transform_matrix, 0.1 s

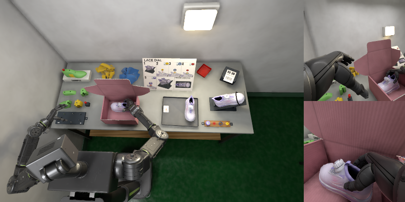R 549 -28 80, 1 60 -80, 100 3 3, 47, tips 13 7 105, 19 64 105, 3 68 105, -11 68 102, -23 66 91. L 390 297 342, 32 -64 -70, -91 0 -42, 81, tips 13 10 103, 18 -89 104, 3 -90 105, -10 -90 102, -24 -88 86. Base. Camera 64 -358 1389, 37 8 -93, 3 -100 -7
right matrix: -0.043 0.999 0.011 0.549 0.799 0.028 0.600 -0.028 0.599 0.034 -0.800 0.080; gripper: 0.047; thumb: 0.013 0.007 0.105; index: 0.019 0.064 0.105; middle: 0.003 0.068 0.105; ring: -0.011 0.068 0.102; little: -0.023 0.066 0.091
left matrix: -0.276 -0.906 0.322 0.390 -0.766 0.005 -0.643 0.297 0.581 -0.424 -0.695 0.342; gripper: 0.081; thumb: 0.013 0.010 0.103; index: 0.018 -0.089 0.104; middle: 0.003 -0.090 0.105; ring: -0.010 -0.090 0.102; little: -0.024 -0.088 0.086
base: 0.000 0.000 0.000

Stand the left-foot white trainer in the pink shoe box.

right matrix: -0.042 0.999 0.012 0.549 0.799 0.026 0.600 -0.028 0.599 0.034 -0.800 0.078; gripper: 0.032; thumb: 0.012 0.039 0.098; index: 0.018 0.050 0.102; middle: 0.003 0.058 0.103; ring: -0.011 0.062 0.101; little: -0.023 0.063 0.091
left middle: 0.003 -0.089 0.105; ring: -0.011 -0.090 0.102
